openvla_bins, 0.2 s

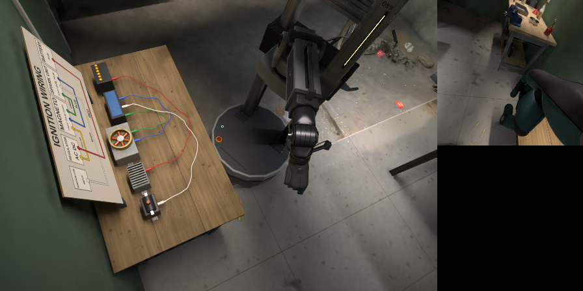R 287 127 1000, 7 24 97, -3 97 -23, 3, tips 17 33 104, 18 65 105, 6 36 86, -9 31 78, -19 32 70. Base. Camera 2019, 14 -40 -91

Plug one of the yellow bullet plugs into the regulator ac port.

128 133 153 134 117 101 9 128 128 128 128 128 128 128 128 128 128 128 128 128 128 129 128 128 128
